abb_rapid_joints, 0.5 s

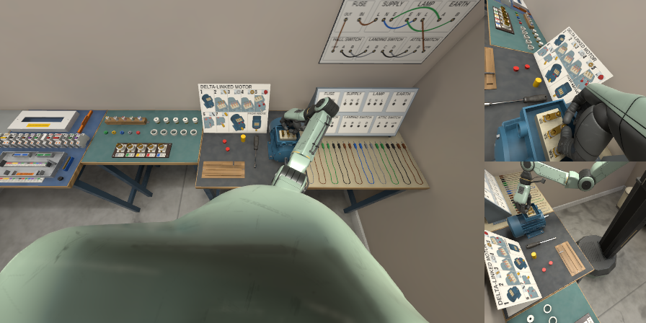R joints 13 37 69 32 -91 -64, 728 -31 189, -2 -3 -100, 56 83 -3, 0, tips 20 44 129, 26 67 131, 8 53 91, -14 49 81. Torso joints 752. Base. Camera 92 20 914, 46 15 -88, 31 -95 0
MoveAbsJ [12.9,37.2,68.7,32.4,-91.3,-63.9], vmax, fine, tool0;
g_MoveTo 0.0;
Set_thumb [19.7,43.7,128.9];
Set_index [25.5,66.7,130.7];
Set_middle [8.4,53.5,90.7];
Set_ring [-13.8,49.1,81.0];
Set_torso [751.7];
Set_base [0.0,0.0,0.0];

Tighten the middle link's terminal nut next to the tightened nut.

MoveAbsJ [12.9,37.1,68.6,32.4,-91.2,-64.0], vmax, fine, tool0;
g_MoveTo 5.0;
Set_thumb [20.8,38.5,127.9];
Set_index [25.7,72.1,130.5];
Set_middle [8.4,53.5,90.3];
Set_ring [-13.8,49.1,81.1];
